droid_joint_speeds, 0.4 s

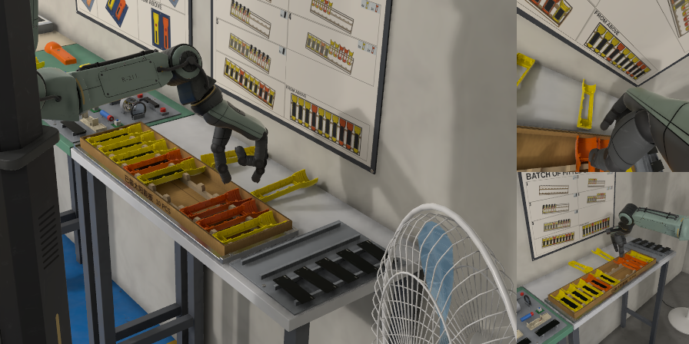R joints 28 -14 105 -27 -64 36, 374 -245 71, -13 -6 -99, 49 -87 -1, 24, tips 19 26 149, 19 86 150, 8 52 89, -13 48 79. Torso joints 829. Base. Camera -1048 -807 870, 83 31 -46, 36 -93 2

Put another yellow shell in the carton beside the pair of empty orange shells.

[0.35, 0.03, -0.02, 0.77, 0.37, -1.43, 0.80, 0.000, 0.000, 0.000, 0.000, 0.000, 0.000, 0.000, 0.000, 0.000, 0.000, 0.000, 0.000, 0.000, 0.000, 0.000, 0.000]
